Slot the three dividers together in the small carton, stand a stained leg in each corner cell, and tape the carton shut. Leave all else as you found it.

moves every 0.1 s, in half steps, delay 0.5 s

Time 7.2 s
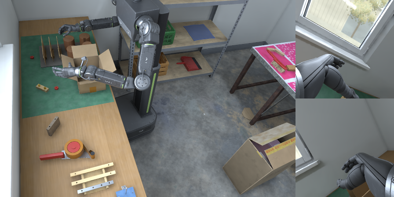C550 R367770611459535416409484538026t513520605i518558606m503558605r490558602l477561592e473759674 L402749500441537572579507561081t513510603i518411604m503411605r489410602l476412586e521737477

R416494510534466482500 L550448403474516489500
R415492529535468485500 L553440408476518493500
R413484552531468490500 L558434416478518497500
R416470562527464492500 L560430423478518500500
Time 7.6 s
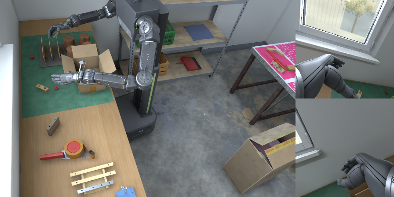C550 R355770605475552418403489523022t513522605i518556606m503557605r490558602l477559592e444745682 L406748485449554567582508556081t513510603i518411604m503411605r489410602l476412586e523725470

R428446567521460495500 L560426430482518502500
R442426570511456498500 L559426439483518503500
R455418569506460502500 L553434447487516505500
R469422563503466502500 L546444458489514505500
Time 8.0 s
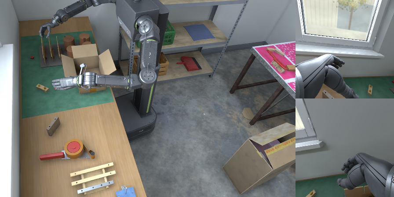C550 R340771606498570428400497500023t513521605i518557606m503557605r490558602l477559592e424725681 L415739467459567562588512546081t513510603i518411604m503410605r489410602l476412586e527719467

R479438549503476502500 L533458469492510504500
R488454535502484501500 L524470480493508503500
R495474521 L514482490496504502500
hold
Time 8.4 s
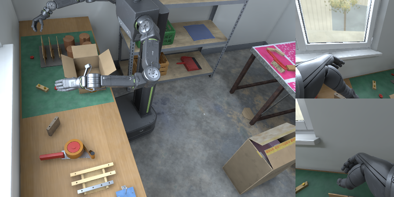C550 R330764616512576436402501482023t513521605i518557606m503557605r490558602l477559592e417721675 L423729458463572559591516538081t513510603i518411604m503410605r489410602l476412586e530714466

hold
hold
R502498501
hold
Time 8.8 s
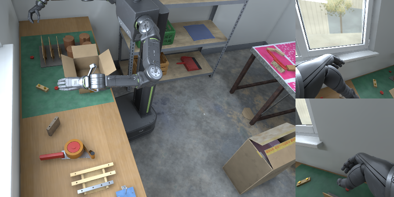C550 R327754624520577439405500469023t513521605i518557606m503557605r490558602l477559592e413718671 L428723452465574557593520531081t513510603i518411604m503410605r489410602l476412586e531712466

hold
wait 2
R504498501 L504498501
hold
hold
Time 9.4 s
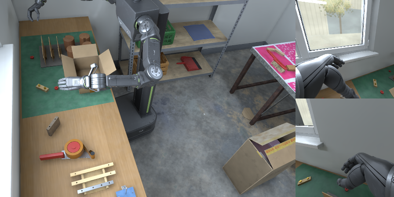C550 R326753625521577439405500468023t513521605i518557606m503557605r490558602l477559592e413718671 L428722452465574557593520531081t513510603i518411604m503410605r489410602l476412586e531712466

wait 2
R503504499e498506496 L503504502e498504499
R503514499e498518496 L503516502e498514499
R504530501e498532496 L503530502e497530501
R504544501e499544494 L503546499e496542499
R503556499e497552493 L503556499e497552501
R502562501e497558493 L502562501e497558501
R502560501e497560493 L502560501e496560499
R502556501e498558496 L503556502e496560499
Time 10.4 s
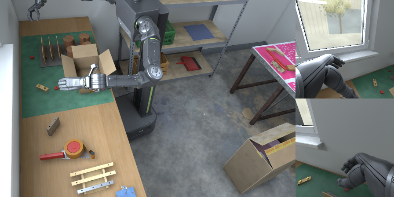C550 R327755624521577439405500468023t513521605i518557606m503557605r490558602l477559592e413720671 L428725453465574557593520531081t513510603i518411604m503410605r489410602l476412586e531714466

R503558502e498560496 L503558502e496560499
R503556502e498558496 L504556501e496560499
R504556501e498558496 L503556499e496558499
R503552499e498556496 L503552499e496556499
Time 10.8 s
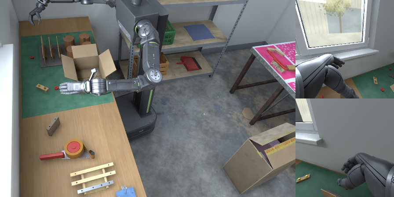C550 R327764624521577439405500468023t513521605i518557606m503557605r490558602l477559592e413729671 L428733452465574557593520531081t513510603i518411604m503410605r489410602l476412586e531722466

R503552499e498556496 L502554501e496556499
R502552501e496556495 L502554501e496556499
R502552501e498556496 L502554501e496558499
R502558501e498558496 L502556501e496560499
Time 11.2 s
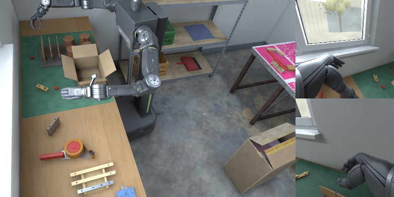C550 R327774625521577439405500468023t513521605i518557606m503557605r490558602l477559592e413738671 L429743452465574557593520531081t513510603i518411604m503410605r489410602l476412586e531732466

R503560499e498560496 L503558502e496562499
R503560499e498560496 L503560502e496562499
R503556499e498560496 L503556502e496560499
R503548502e498556499 L503548499e494556498
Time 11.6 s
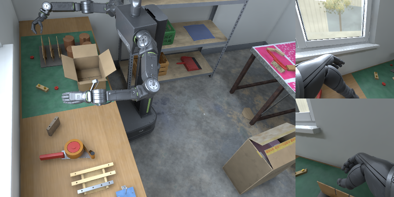C550 R327783625521577439405500468023t513521605i518557606m503557605r490558602l477559592e413747671 L428752452465574557593520531081t513510603i518411604m503410605r489410602l476412586e531740466

R503534502e498546499 L503536499e494548498
R502520501e498528499
R503508499
hold
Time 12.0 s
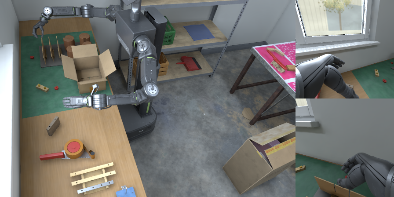C550 R327792624521577439405500468023t513521605i518557606m503557605r490558602l477559592e413756671 L428761453465574557593520531081t513510603i518411604m503410605r489410602l476412586e531750466

hold
hold
Lt502490501m500510500r500507501l500508504
Lt503482502i501508502m500516501r500516503l498511505
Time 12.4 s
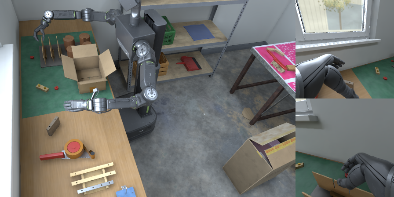C550 R327797625521577439405500468023t513521605i518557606m503557605r490558602l477559592e413762671 L428766452465574557593520531081t513510603i518411604m503410605r489410602l476412586e531756466

Lt504470502i501516504m499515501r498516502l496514506
Lt503470500i501516503m499511502r498516501l498514504
Li500516501m499510501r499516499l500512503
L502500501i500516501m500511501r501515499
Li499516499m501511500r501513498l501505500
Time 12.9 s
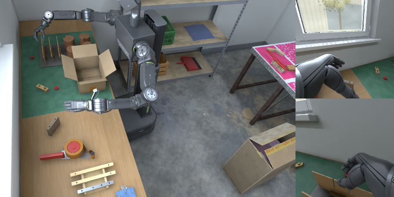C550 R327797624521577439405500468023t513521605i518557606m503557605r490558602l477559592e413762671 L429766452465574557593520531079t514505605i518411604m503416605r489414603l476416588e531756466

Li499515498m501511499r501512498
Li499507499m501512498l501503500
Li500506498m500510498l501504499
Lm500507499
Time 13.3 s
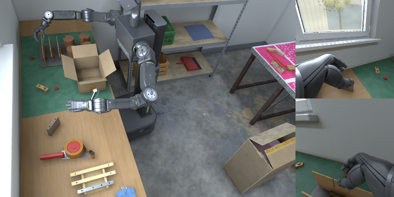C550 R327797624521577439405500468023t513521605i518557606m503557605r490558602l477559592e413762671 L429766452465574557593520531029t517474605i519432608m502432607r488436604l474433593e531756466

Ll501503499
Ll501503499
hold
hold
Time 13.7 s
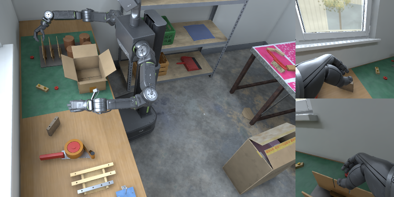C550 R327797624521577439405500468023t513521605i518557606m503557605r490558602l477559592e413762671 L428766452465574557593520531012t517471605i518447607m503446606r489449602l475437593e531756466

R502506501
R502514501
R502530501499498502500
R503544502
R502552504
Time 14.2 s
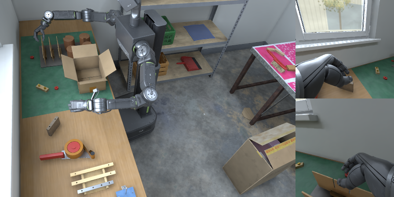C550 R327797624521577439405500468023t513521605i518557606m503557605r490558602l477559592e413762671 L428766452465574557593520531007t517471605i518451605m503451605r489450602l477443592e531756466

R502554504
R502548501
R502536501
R502520501
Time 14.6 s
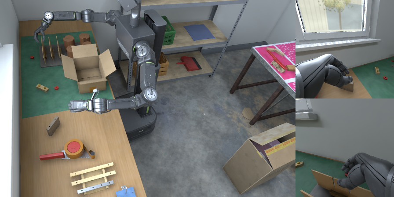C550 R327802625521577439405500467023t513521605i518557606m503557605r490558602l477559592e413763670 L428766452465574557593520531007t517471605i518451605m503451605r489450602l477443592e531756466

hold
hold
hold
hold
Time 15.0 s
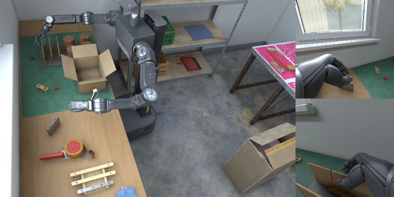C550 R327809625521576439406500467023t513521605i518557606m503557605r490558602l477559592e412767667 L428766452465574557593520531007t517471605i518451605m503451605r489450602l477443592e531756466

Rt501511500i500493500m500491500
hold
Ri500492500m500490499
Ri500491498m500493498
Ri500493499
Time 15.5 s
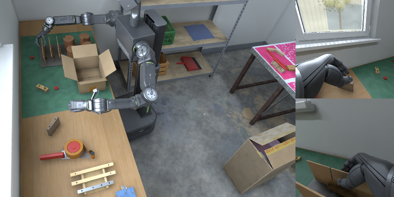C550 R326810625521577439405500467023t513521605i518557606m503557605r490558602l477559592e412767666 L428766452465574557593520531007t517471605i518451605m503451605r489450602l477443592e531756466

Rt500501500
Rt499503499i500497499m500497498
Rt499504498i500496498m500496498
Rt499506498i499496498m501496498
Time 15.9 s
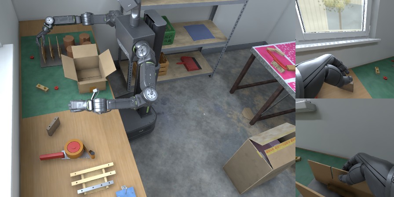C550 R326810625521577439405499467002t514532605i518546605m503546605r490558602l477559592e412767666 L428766452465574557593520531007t517471605i518451605m503451605r489450602l477443592e531756466

Rt499507498i499496498m501496499
Rt499509497i499496498
Rt499511496
hold
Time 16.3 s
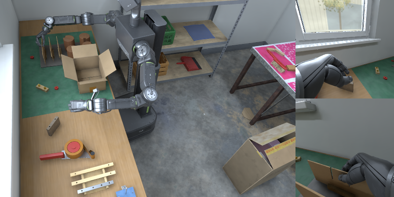C550 R326810625521577439405500467000t513531605i518544604m503544603r490558602l477559592e412767666 L428766452465574557593520531007t517471605i518451605m503451605r489450602l477443592e531756466

hold
R503496499 L502496501
R503490499e496488495 L502490501e496490499
R503478499e495478494 L502478501e496478499
R502466501e496464492 L503466502e497466501
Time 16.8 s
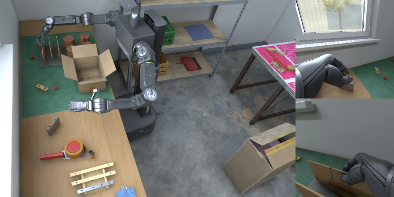C550 R326810625521577439406499467000t512532604i517544604m504544604r490558602l477559592e412767666 L428766452465574557593520531007t517471605i518451605m503451605r489450602l477443592e531756466

R504454501e497454493 L504454501e497454501
R504440501e496442495 L504442501e496444499
R504430501e498436499 L503430499e494436498
R502422501e497432501 L502422501e494434498
R502426501e497434498 L502428501e494436498
